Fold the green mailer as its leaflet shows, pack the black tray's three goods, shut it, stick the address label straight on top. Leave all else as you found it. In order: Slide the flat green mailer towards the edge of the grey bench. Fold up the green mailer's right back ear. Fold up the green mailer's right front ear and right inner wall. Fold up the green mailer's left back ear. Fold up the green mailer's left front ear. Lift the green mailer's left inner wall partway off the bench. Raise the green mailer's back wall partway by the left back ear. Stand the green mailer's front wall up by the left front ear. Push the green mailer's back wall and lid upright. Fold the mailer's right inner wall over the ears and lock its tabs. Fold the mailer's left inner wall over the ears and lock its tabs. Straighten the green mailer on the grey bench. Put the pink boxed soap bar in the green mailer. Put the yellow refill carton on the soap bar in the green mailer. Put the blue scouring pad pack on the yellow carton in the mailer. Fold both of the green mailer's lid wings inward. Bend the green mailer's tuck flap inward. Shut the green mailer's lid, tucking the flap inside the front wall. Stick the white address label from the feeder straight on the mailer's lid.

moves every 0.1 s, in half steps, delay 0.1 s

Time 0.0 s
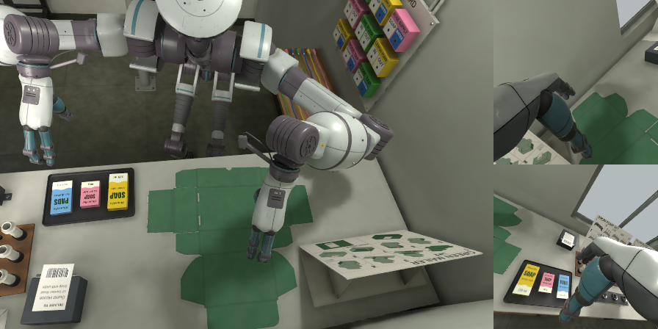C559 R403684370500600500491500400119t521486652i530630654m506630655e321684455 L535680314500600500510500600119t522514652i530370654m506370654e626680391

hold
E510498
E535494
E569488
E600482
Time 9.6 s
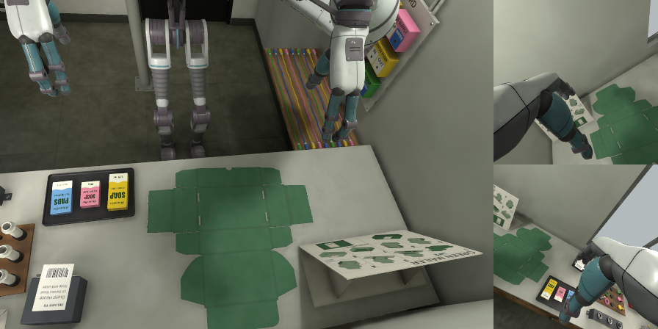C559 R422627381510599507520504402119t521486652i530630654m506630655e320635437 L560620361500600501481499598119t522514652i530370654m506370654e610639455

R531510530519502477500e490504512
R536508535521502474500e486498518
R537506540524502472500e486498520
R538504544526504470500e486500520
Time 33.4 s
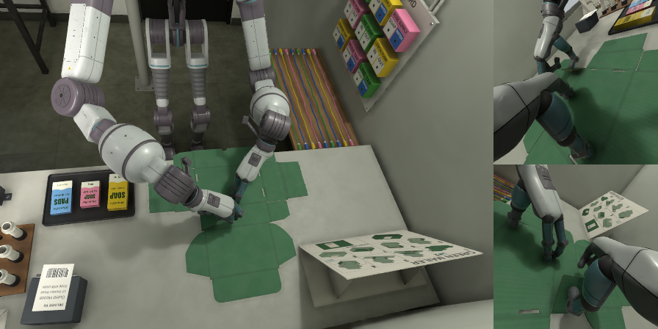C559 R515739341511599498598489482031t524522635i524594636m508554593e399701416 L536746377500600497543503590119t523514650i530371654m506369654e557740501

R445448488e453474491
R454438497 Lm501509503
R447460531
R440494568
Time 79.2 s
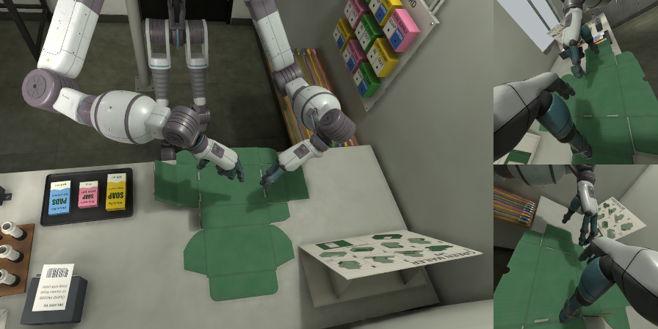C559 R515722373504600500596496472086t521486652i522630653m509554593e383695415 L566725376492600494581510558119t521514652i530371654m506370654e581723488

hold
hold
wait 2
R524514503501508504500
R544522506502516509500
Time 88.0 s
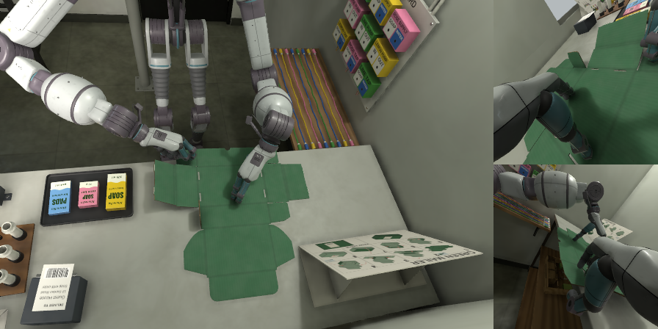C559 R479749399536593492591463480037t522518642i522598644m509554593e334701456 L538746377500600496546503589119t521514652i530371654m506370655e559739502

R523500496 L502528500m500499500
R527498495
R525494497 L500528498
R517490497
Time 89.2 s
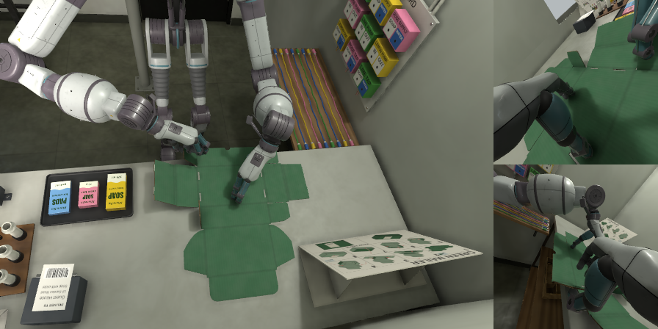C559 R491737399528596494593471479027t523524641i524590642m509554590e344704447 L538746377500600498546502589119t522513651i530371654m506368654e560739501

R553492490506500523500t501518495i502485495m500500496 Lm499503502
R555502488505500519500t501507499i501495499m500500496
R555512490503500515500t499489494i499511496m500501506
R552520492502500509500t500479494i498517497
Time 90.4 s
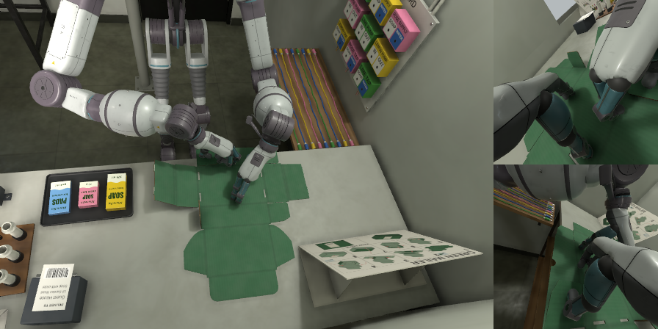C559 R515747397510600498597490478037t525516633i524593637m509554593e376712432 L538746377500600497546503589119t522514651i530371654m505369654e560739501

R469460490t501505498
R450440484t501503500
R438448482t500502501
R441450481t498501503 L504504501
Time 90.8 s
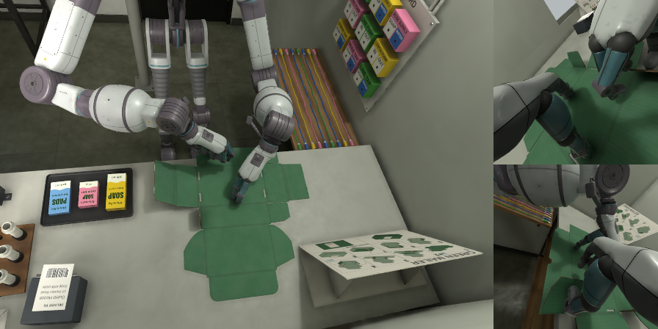C559 R507738396510599498597490478032t526522632i524593637m509554593e370708431 L538746377500600497546503589119t522514651i530371654m506369654e560739501

R453438479 L508466500m500504502
R471444482t497497508i499504506 L525442497502506500500e522480470
R489472494t495494512i498505510 L545442498500520502500t499503501m501499500e538472473
R508486489502502500500t497493514i498509515 L559462501499528504500t499505500m500497499
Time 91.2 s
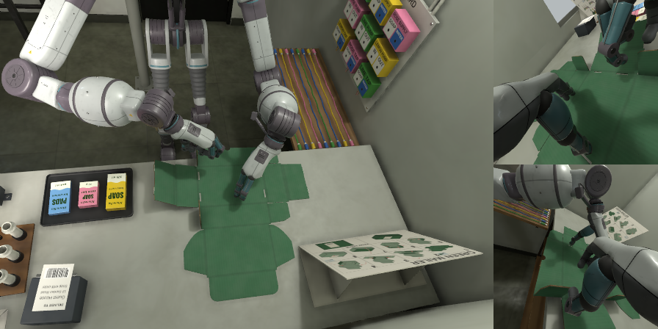C559 R498727392510599498597489478034t524520638i523596641m509554593e361701430 L541738377499600498550502587117t523509652i530371654m506373656e562737498

R525472466502504500500t499492512i499505510 L565468498497532504500
R536464450500506502500t501500500i500499499 L566470494497532506500
R542476449501508504500t500498501i500500501 L566472494497532506500
R551496455503510507500t502498502i500505503 L566472496497532506500
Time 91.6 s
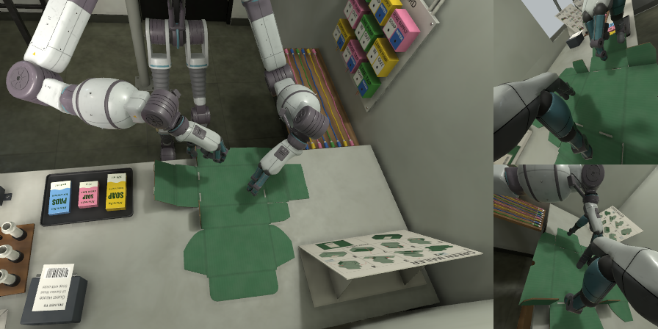C559 R504721385509600498596490475042t522514650i522600650m509554593e367699425 L555730376496600496568506573119t522514652i530371654m505370655e573730494

R560514463502510509500t499493504i499510505 L565468498495532503500e538464473
R566524466502510511500t502490503i500510502 L547478499497524504500
R566528464502512511500t501488501i500510500 L520492500
R550522473500510508500t500488500i500510500
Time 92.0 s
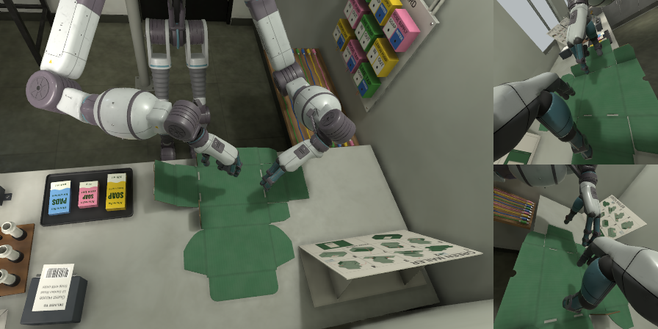C559 R517723376503600501595498468058t523505654i521612655m509554593e383698418 L566725376492600494581510557119t522514652i530371654m505370655e581723489

R522512490t498489500i500510500
Rt498489499i500510499
Rt499491498i500508498
L500502500
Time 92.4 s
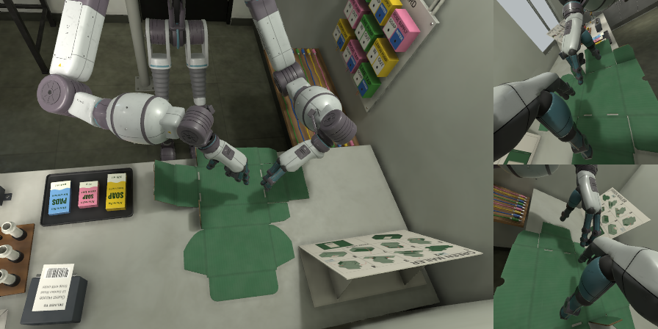C559 R521725374500600501593501464080t521490653i521626654m509554593e391698415 L566725376492600494581510557119t522514652i530371654m505370655e582723488

hold
hold
L500504498
hold
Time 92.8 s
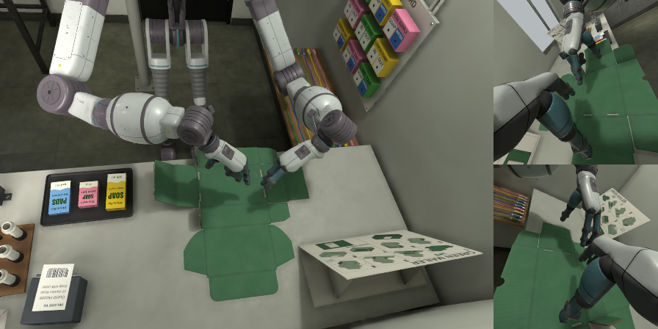C559 R521726374500600501593500465085t521486652i521629653m509554593e391698416 L566725375492600495581510558119t522514652i530371654m505370655e582723488

L500502500
hold
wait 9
Ri501500500
Ri502500500m500500505
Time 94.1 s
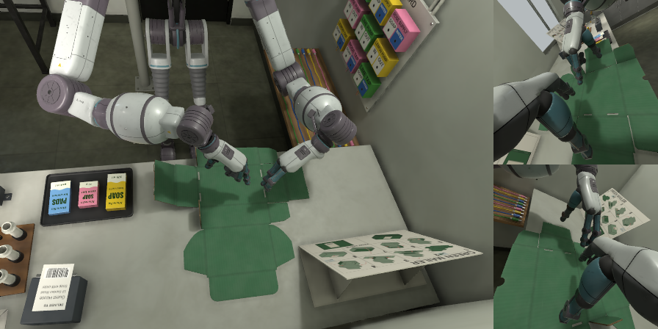C559 R521726374500600501593500464085t521486652i521629653m509554593e391699416 L566725375492600495581510558119t522514652i530371654m505370655e582723488

Ri504501500m499504524
Ri506501500m497531550
Ri507500501m497558552
Rm499568533
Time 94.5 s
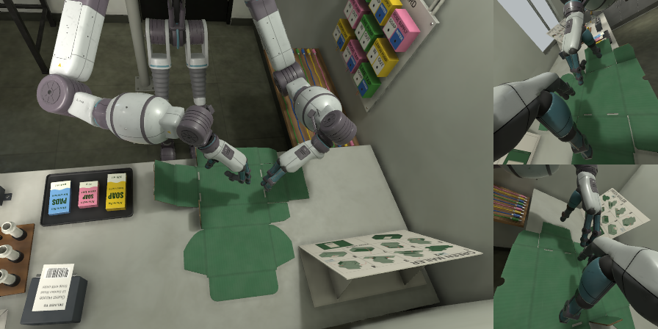C559 R521726374500600501593500464093t521486652i527630653m506569634e391699416 L566725375492600495581510558119t522514652i530371654m505370655e582723488

Rm500540512
Rm500521501
Rm500509500
hold
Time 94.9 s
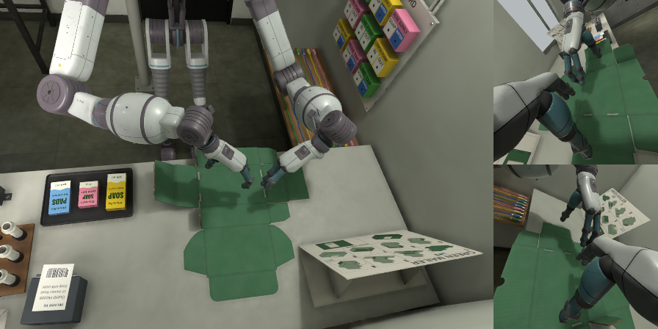C559 R521726374500600501593500465119t521486652i530629654m506626655e391699416 L566725375492600495581510558119t522514652i530371654m505370655e582723488

hold
Lm500502500
Li498500500m500523497
Li495500499m501559478
Li493500499m502565455
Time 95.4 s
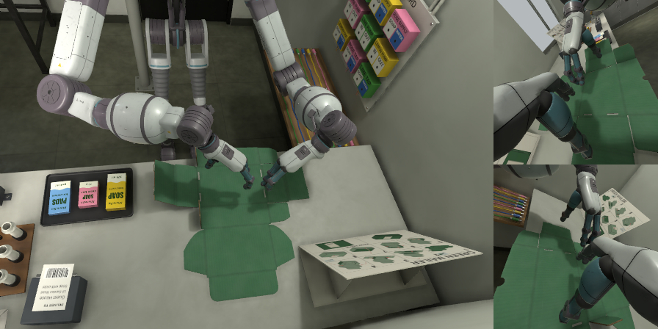C559 R521726374500600501593500464119t521486652i530629654m506630655e391699416 L566725375492600495581510558115t522514652i529370653m505385653e582723488

Li494500499m503547448
hold
hold
Lm500501492
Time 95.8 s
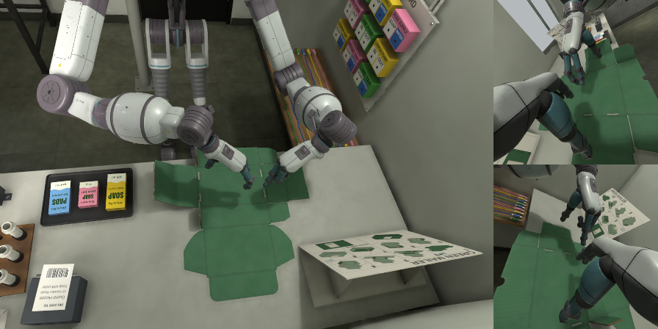C559 R521726374500600501593500464119t521486652i530629654m506630655e391699416 L566725375492600495581510558083t522514652i522375654m508445600e582723488

Lm500500494
hold
R500502500 L501502496t500498501i500503500
R500508500 L505508487500502500500t500494501i500507500
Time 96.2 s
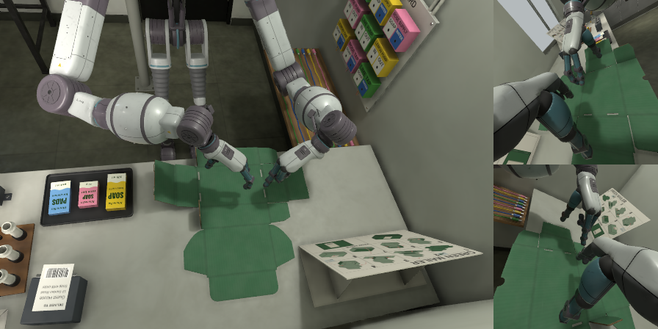C559 R521726374500600501593500464119t521486652i530629654m506630655e391699416 L566725375492600495581510558083t522514652i522376654m508446593e582723488

R498514500 L508514479500504500500t499491501i499508500
R498516498e496500501 L510516478500504500500t499489501i499507499
R500514498 L509514475500504500500t500489500i500508499
R500514500 L509512475t500493499i500509499
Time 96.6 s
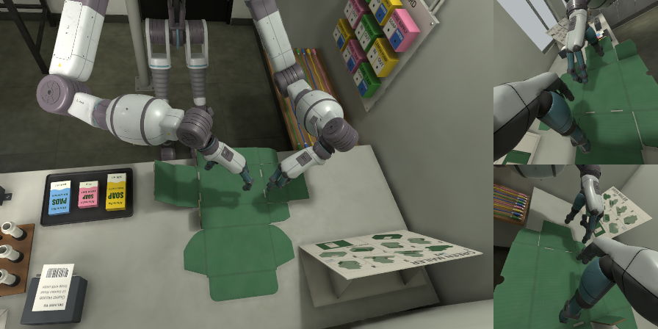C559 R521728374500600501593500464119t521486652i530629654m506630655e391699416 L568728371492600495583510555066t521502655i521387655m508446593e582721485

R500514502 L508514477500504500500t500496499i500510496
R500514502 L510514478t500494500i501510491
R500514500 L510514478498504500500t500491500i502510486
R498516500 L510516478t500491498i501504492
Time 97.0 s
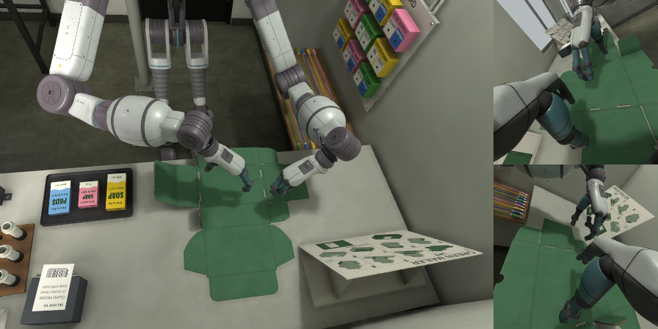C559 R521731374500600500593500464119t521486652i530629654m506630655e390700417 L570731366491600495584510553051t521495654i522401648m508446593e581719481

R498514500 L508514477498504498500t501490492i502503492
R500514500 L509514475t502489484i501502495
R500514500 L509514475500504500500t502490488i500501500
R500514500 L510514478t500490500i501508497m500500498
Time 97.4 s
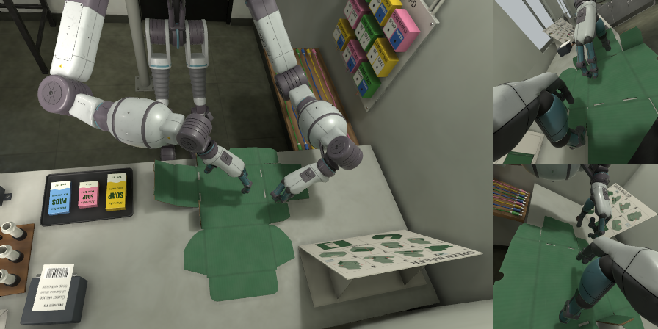C559 R521735374500600501593500464119t521486652i530629654m506630655e390701418 L572735361492600495586510551033t523480642i524407637m508446593e581717477

R500512500498500500500 L510514478498504500500t499502501i500500499m500500501
R500508500 L508516477t500500497i500499500m500500501
L509512475500502500500t501502493i500496500m500500501
L508514477500504500500
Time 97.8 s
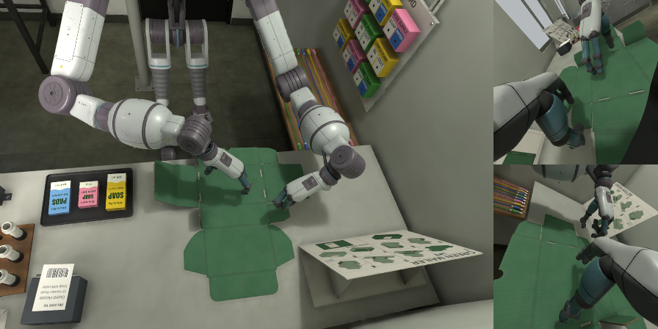C559 R521737374500600500593500464119t521486652i530629654m506630655e390702419 L574737356491599495587510549030t523477640i524407638m508446593e581714472

L508514477t500500497i500499499
L508514477500504500500t500500498
L508512479
hold
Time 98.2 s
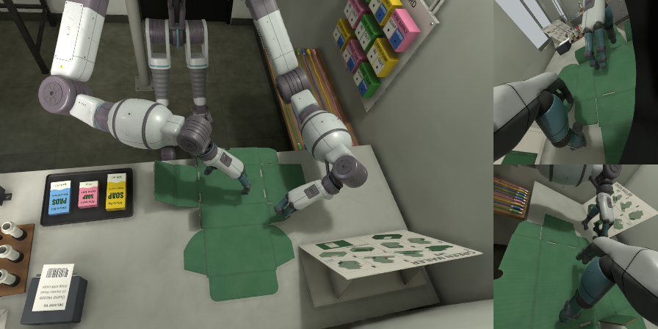C559 R521737374500600500593500464119t521486652i530629654m506630655e390702419 L576741351490599496588511546030t524477635i524407637m508446593e580710467

L502502498498500498500
hold
hold
hold
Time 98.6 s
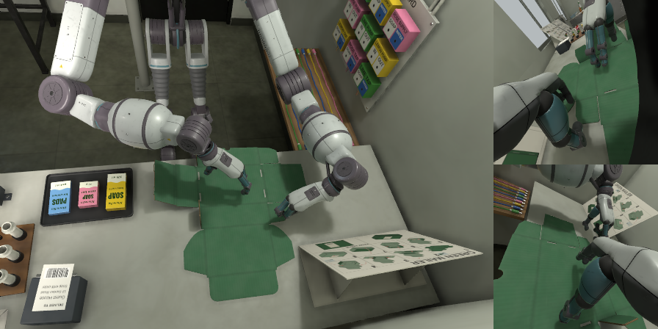C559 R521736374500600500593500464119t521486652i530629654m506630655e390702419 L577741350491599495588510546030t524477635i524406637m508446593e580709466

hold
R498498500 L498498500
hold
R498498500
hold
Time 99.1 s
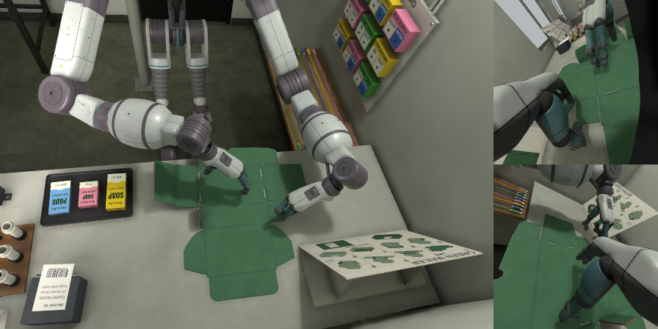C559 R521736374500600500593500464119t521486652i530629654m506630655e390702419 L576741350491599495588510546030t524477635i524406637m508446593e580709466

L500500500
hold
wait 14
R500526500 L498524502
R500550500 L495548505
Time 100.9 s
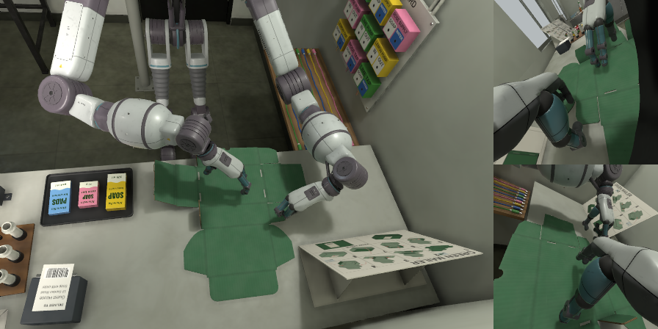C559 R521736373500600500593500464119t521486652i530629654m506630655e390702419 L576741350491599495588510546030t524477635i524406637m508446593e580709466

R500562502 L495554505
R500550500 L498538500
R500532500 L498518498
R498530502 L498510500
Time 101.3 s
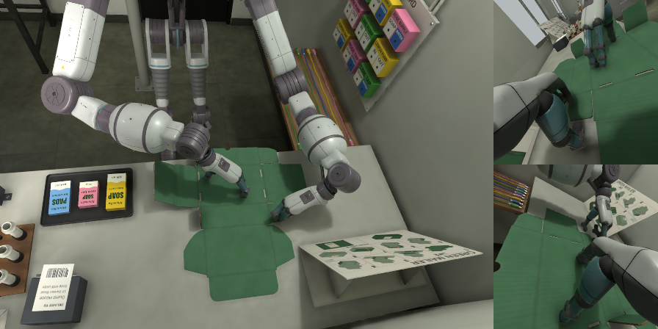C559 R521745373502600498593497464119t521486652i530629654m506629654e389706422 L575750351491599495588510546030t524477635i524406637m508446593e578712467

hold
hold
Rt501500500m500502501
Rt502500500 Lt500501501
L497504495
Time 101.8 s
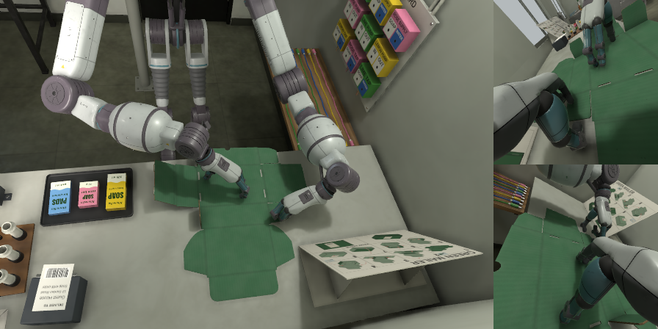C559 R521745374503600498593497464119t520486651i530629654m506629654e389706422 L575750351492600495588510546030t524476634i524406637m508446593e578712467

Rm500503502 L487502493
L481500492t500501501
Rt502501500 L481502492
Rm500504501 L489502494
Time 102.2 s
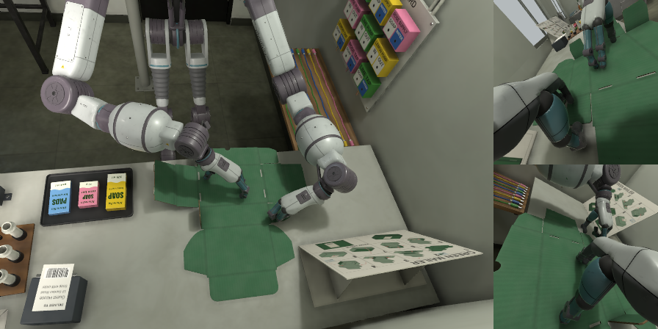C559 R521745373503600498593496464119t521486651i530629654m506629655e389706422 L573750351492600495588509546032t523478635i524406637m508446593e577713467

Rt503501500
Rt503503501 L493504495t502499499
Rt503505501m500505501 Lt502498499
Rt504506502
Lt502497499
Lt503496498
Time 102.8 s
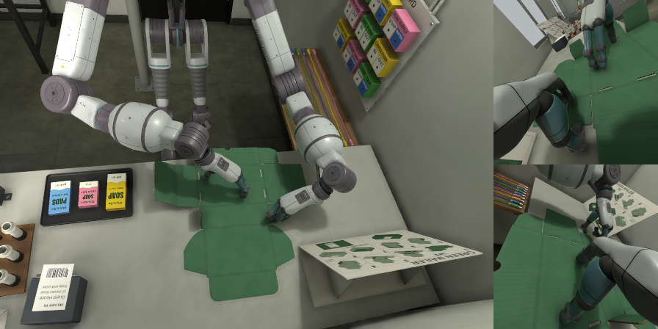C559 R521745373503600498593497465119t521487651i530629654m506630655e389706422 L572750350492600495589509545033t523480636i524406637m508446593e577713467

Rm499505500
Rt503505501 Lt503496498
Lt503495498
Lt503495497
hold
L491504496
Rm500505500 L489500496
L487492495t504495497
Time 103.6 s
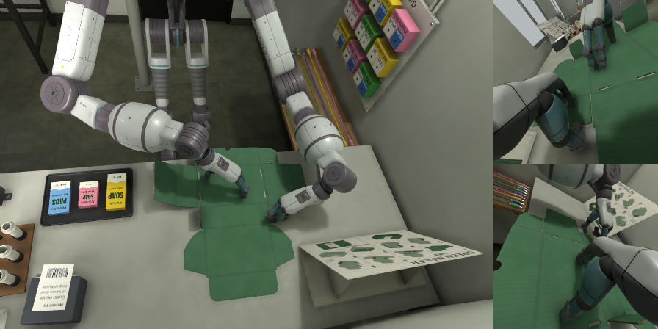C559 R520745374502600498594497465119t522488651i530629654m506630655e389706422 L572750351492600495589510545032t523478635i524406637m508446593e577713467

L487486493
L487486493
L485488495
Rm499506500 L483488495t505494497
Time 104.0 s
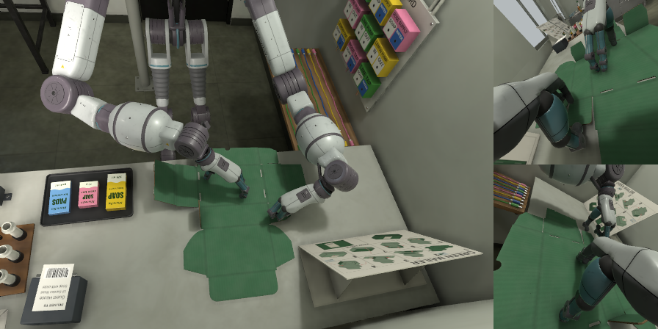C559 R520745373502600498594497465119t522488652i530629654m506630654e389706422 L572747350492600495589510545032t523478635i524406637m508446593e577712467

L483486495
L481486494
R502530500505500505500 L479486494
L477486494
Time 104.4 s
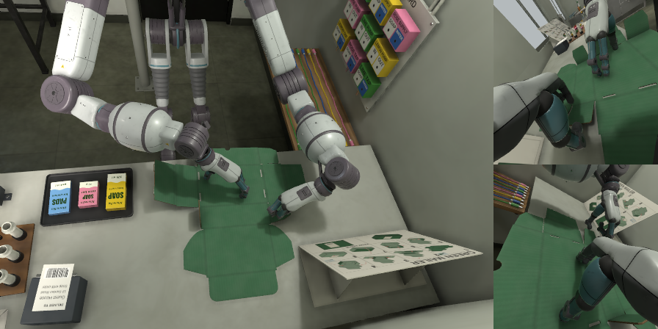C559 R520745374502600498594497465119t522488652i530629654m506630654e389706422 L571742350492600495589509545031t523477634i524406637m508446593e578711466

L473486493t505495498
L469488492t505496499
L465488493
L459488492t504498501
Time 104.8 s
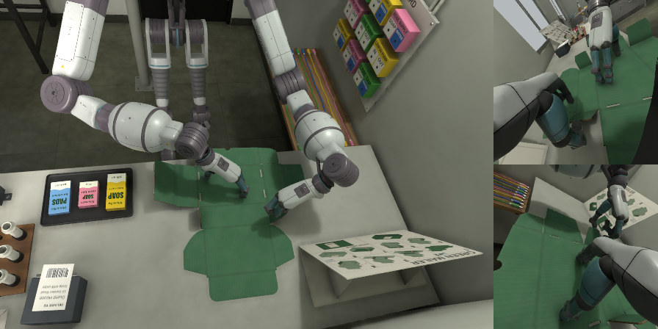C559 R520745374502600498594497465119t522488652i530629654m505630654e389706422 L566736350492600495589509545027t525474632i524406637m508446593e577711465

L455496491t503500502
Rm500505501 L451508491
L449522490t502502503e469522500
L447532490t501504505
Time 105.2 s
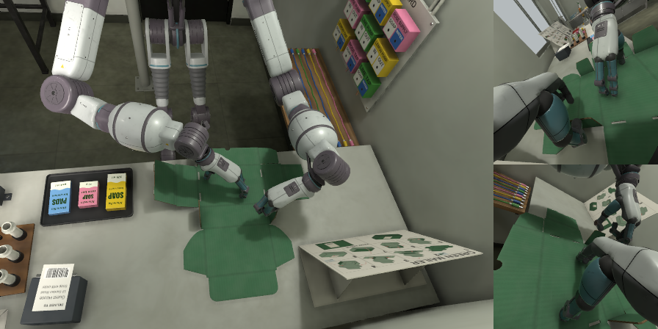C559 R520745374502600498594497465119t522489652i530629654m506631654e389706422 L557733348492600495589509545025t526471630i524406637m508446593e574712464

R502530498 L451542491t500507507
Rt503502500 L455540490t499507505
L459532490t498504502
L463538493
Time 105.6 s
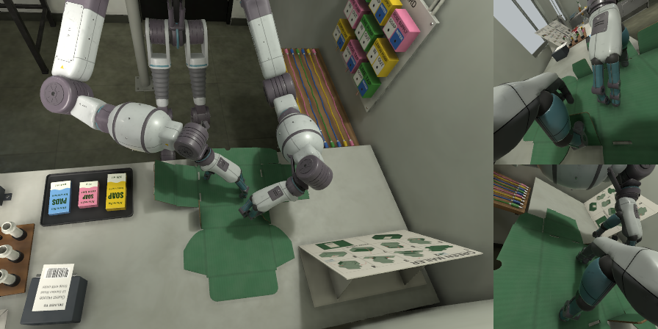C559 R520745373503600498594497465119t522488652i530629654m506631655e389706422 L546740347492600495588509546032t527478637i524406637m508446593e568716464

L471542492t498501499
Rt502503500 L483540493t499500499
L493532495t499499499
Rm499504500 L497520495t499499499
